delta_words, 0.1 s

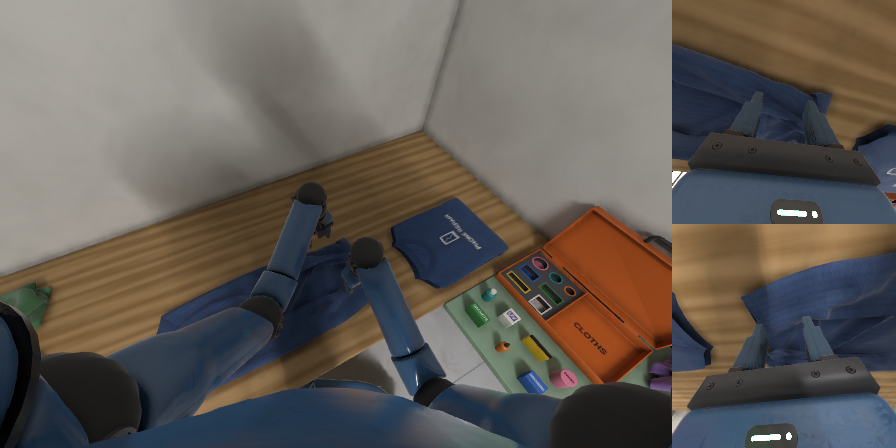R 63 751 322, -2 99 11, -86 4 -51, 50. L -61 752 482, 1 100 7, 85 -5 52, 57. Base. Head 3 54. Camera 1651, 0 81 58, 100 0 0

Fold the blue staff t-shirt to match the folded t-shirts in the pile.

R left 1 tipaway 0 L left 2 tipaway 0 B500493471 E500500
